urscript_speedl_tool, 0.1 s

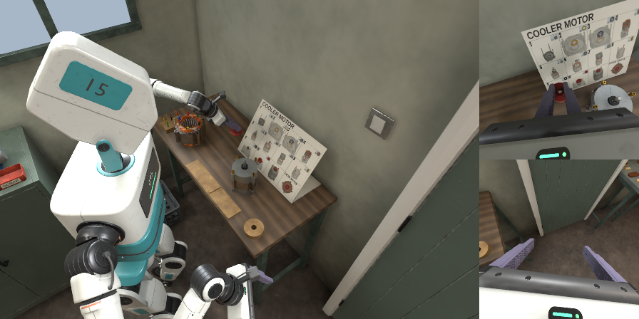R 87 869 252, 61 79 4, 6 0 -100, 128. L -13 886 1023, 59 75 28, 42 1 -91, 22. Camera 1891, 0 73 68, 100 0 0

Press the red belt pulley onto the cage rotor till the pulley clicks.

speedl(in_tool([0.000, 0.000, 0.000, 0.00, 0.00, 0.00]), a=5) # right
rq_move(0) # right
speedl(in_tool([0.004, 0.239, -0.036, -0.58, 0.00, 0.64]), a=5) # left
rq_move(255) # left
